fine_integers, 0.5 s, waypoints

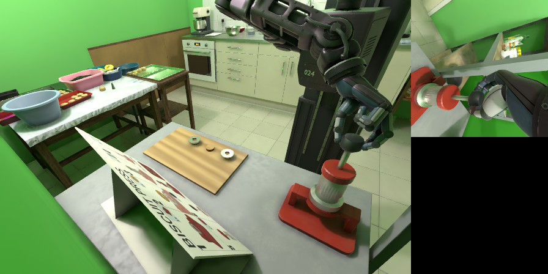R 400 205 1091, 51 12 -85, -22 97 1, 29, tips 11 18 104, 21 58 105, 4 60 105, -9 36 47, -18 35 43. Base. Camera 789 268 1327, -47 -66 -58, -78 62 -7
39956,20527,109094,-2881,25812,895,2853,1085,1828,10446,2081,5849,10525,450,6032,10530,-882,3586,4683,-1836,3486,4298,0,0,0

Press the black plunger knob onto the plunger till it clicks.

39949,20514,106514,-2876,25817,887,1333,1136,2980,10196,1931,5301,10376,450,5482,10329,-900,3607,4652,-1781,3408,4384,-1,-11,-1
